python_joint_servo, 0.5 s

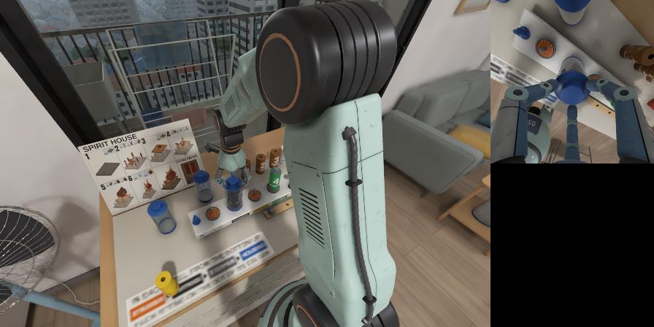R joints 11 17 113 2 44 82, 425 -84 204, 0 0 -100, -8 -100 0, 50, tips 0 -33 146, 28 16 146, -28 16 146. Torso joints 305. Base. Camera 34 161 749, 56 -43 -71, -61 -79 0
arm.servo_j([0.196, 0.291, 1.974, 0.029, 0.775, 1.432])
arm.gripper.move(0.050)
arm.move_thumb(0.000, -0.033, 0.146)
arm.move_index(0.028, 0.016, 0.146)
arm.move_middle(-0.028, 0.016, 0.146)
torso.move(0.305)
base.move(0.000, 0.000, 0.000)

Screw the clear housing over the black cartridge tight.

arm.servo_j([0.198, 0.291, 1.973, 0.033, 0.777, 0.283])
arm.gripper.move(0.049)
arm.move_middle(-0.029, 0.017, 0.146)
